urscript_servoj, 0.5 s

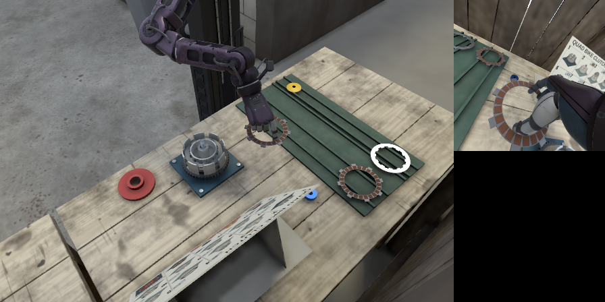R joints -10 57 4 108 35 -63 51, 431 -402 147, 6 13 -99, 87 -50 -2, 41, tips 13 4 105, 18 80 105, 5 34 54, -8 32 50, -18 32 46. Torso joints 863. Base. Camera 748 -906 792, -43 46 -78, 77 63 -5
servoj([-0.1676, 0.9888, 0.0668, 1.8892, 0.6194, -1.0967, 0.8818])
rq_move(126)
set_thumb([0.013, 0.004, 0.105])
set_index([0.018, 0.080, 0.105])
set_middle([0.005, 0.034, 0.054])
set_ring([-0.008, 0.032, 0.050])
set_little([-0.018, 0.032, 0.046])
set_torso([0.863])
set_base([0.000, 0.000, 0.0000])

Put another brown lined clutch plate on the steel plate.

servoj([-0.7848, 1.0148, 0.6420, 1.8334, 1.0091, -0.8444, 0.4606])
rq_move(57)
set_thumb([0.012, -0.011, 0.102])
set_index([0.018, 0.093, 0.102])
set_ring([-0.008, 0.032, 0.049])
set_little([-0.017, 0.032, 0.046])
set_base([0.000, 0.000, -0.0001])
